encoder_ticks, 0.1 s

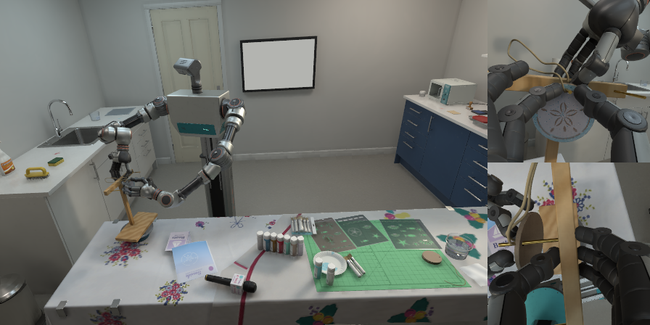R joints 64 43 -56 103 -124 91 -46, 613 -215 362, 44 4 -90, 9 -100 0, 12, tips 0 -15 144, 23 14 146, 0 15 146, -23 15 146. L joints 63 7 -106 53 34 63 133, 627 -144 362, -6 -95 32, -99 9 7, 11, tips 0 15 144, 23 -50 147, 0 -14 147, -23 -50 146. Torso joints 827. Base. Camera 1684 858 1081, -85 -30 -44, -31 95 -5
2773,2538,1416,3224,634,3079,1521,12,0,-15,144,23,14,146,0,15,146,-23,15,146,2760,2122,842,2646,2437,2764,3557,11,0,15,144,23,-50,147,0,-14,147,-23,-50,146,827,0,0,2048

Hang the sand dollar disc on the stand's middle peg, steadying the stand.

2773,2537,1415,3224,633,3080,1523,0,0,3,136,23,1,140,0,2,140,-23,2,141,2759,2116,841,2640,2438,2764,3558,12,0,15,144,23,-49,147,0,-15,147,-23,-49,146,827,0,0,2048
